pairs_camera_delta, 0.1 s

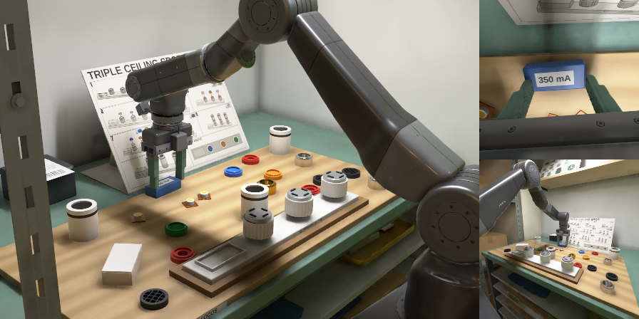R -162 43 1350, -4 94 34, 63 -24 74, 69. Base. Camera 574, 1 -93 -36

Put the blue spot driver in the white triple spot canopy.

position x=+2 y=+11 z=+4 rotation rx=+1.1 ry=+0.5 rz=-1.3 grip=-2 | base forward=+0 left=+0 turn_left=+0.0
